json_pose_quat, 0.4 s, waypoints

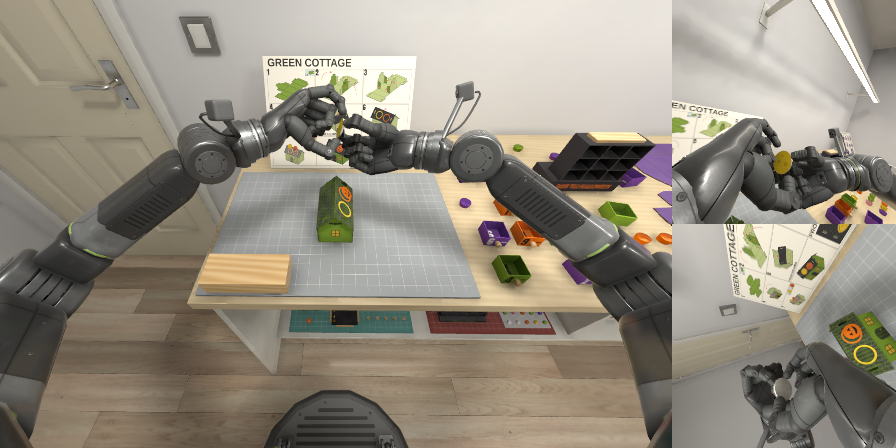R 517 -3 270, 0 94 34, 64 26 -72, 18, tips 16 21 107, 18 63 108, 7 44 64, -10 42 57, -22 41 52. L 513 -16 271, -1 -94 -34, -86 18 -47, 29, tips 16 -17 107, 16 -77 107, 7 -43 75, -10 -40 66, -22 -40 59. Base. Head 0 45. Camera 109 0 493, 65 0 -76, 0 -100 0
{"right": {"position": [0.517, -0.003, 0.270], "rotation": [0.770, -0.539, -0.194, -0.282], "gripper": 0.018, "thumb": [0.016, 0.021, 0.107], "index": [0.018, 0.063, 0.108], "middle": [0.007, 0.044, 0.064], "ring": [-0.010, 0.042, 0.057], "little": [-0.022, 0.041, 0.052]}, "left": {"position": [0.513, -0.016, 0.271], "rotation": [0.288, 0.405, -0.713, 0.496], "gripper": 0.029, "thumb": [0.016, -0.017, 0.107], "index": [0.016, -0.077, 0.107], "middle": [0.007, -0.043, 0.075], "ring": [-0.010, -0.040, 0.066], "little": [-0.022, -0.040, 0.059]}, "base": [0.000, 0.000, 0.000], "head": [-0.001, 0.787]}

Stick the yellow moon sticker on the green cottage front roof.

{"right": {"position": [0.517, -0.003, 0.271], "gripper": 0.003, "thumb": [0.016, 0.023, 0.106], "index": [0.018, 0.058, 0.106], "ring": [-0.011, 0.041, 0.058], "little": [-0.021, 0.040, 0.053]}, "left": {"position": [0.514, -0.017, 0.270], "gripper": 0.022, "thumb": [0.017, -0.022, 0.107], "index": [0.017, -0.072, 0.108], "little": [-0.021, -0.040, 0.059]}, "head": [0.001, 0.786]}
